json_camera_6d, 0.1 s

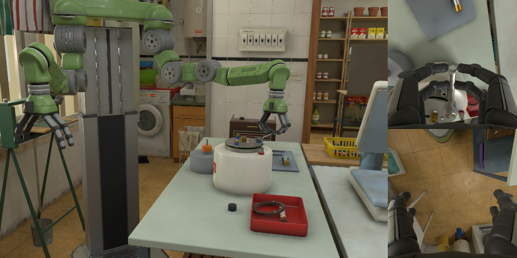R -457 43 1069, -1 98 21, 94 8 -33, 126, tips 19 -85 140, 18 85 140, -18 85 140, -18 -85 140. L 320 23 1425, -4 98 18, 82 14 -56, 13, tips 19 15 130, 18 -14 130, -18 -12 130, -18 11 130. Base. Camera 503, 1 -98 -21
{"right": {"position": [-0.457, 0.043, 1.069], "rotation": [0.336, -0.198, 0.921, 0.942, 0.080, -0.327], "gripper": 0.126, "thumb": [0.019, -0.085, 0.140], "index": [0.018, 0.085, 0.140], "middle": [-0.018, 0.085, 0.140], "ring": [-0.018, -0.085, 0.140]}, "left": {"position": [0.320, 0.023, 1.425], "rotation": [0.575, -0.126, 0.809, 0.817, 0.140, -0.559], "gripper": 0.013, "thumb": [0.019, 0.015, 0.130], "index": [0.018, -0.014, 0.130], "middle": [-0.018, -0.012, 0.130], "ring": [-0.018, 0.011, 0.130]}, "base": [0.000, 0.000, 0.000]}

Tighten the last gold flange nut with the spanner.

{"right": {"position": [-0.457, 0.042, 1.069], "rotation": [0.337, -0.199, 0.920, 0.941, 0.080, -0.327], "gripper": 0.126, "thumb": [0.019, -0.085, 0.140], "index": [0.018, 0.085, 0.140], "middle": [-0.018, 0.085, 0.140], "ring": [-0.018, -0.085, 0.140]}, "left": {"position": [0.322, 0.022, 1.423], "rotation": [0.586, -0.127, 0.800, 0.809, 0.135, -0.572], "gripper": 0.000, "thumb": [0.018, 0.004, 0.123], "index": [0.019, 0.006, 0.116], "middle": [-0.017, 0.005, 0.119], "ring": [-0.017, -0.007, 0.119]}, "base": [0.000, 0.000, 0.001]}
